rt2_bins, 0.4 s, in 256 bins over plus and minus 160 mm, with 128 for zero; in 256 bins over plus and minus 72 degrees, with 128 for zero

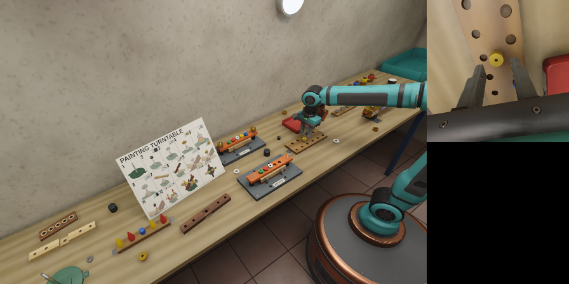R 185 439 71, 0 0 -100, 61 79 0, 35. Base. Camera -840 478 840, 69 34 -64, 36 -93 -11

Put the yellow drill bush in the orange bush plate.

0 126 128 121 128 128 128 175 128 128 128
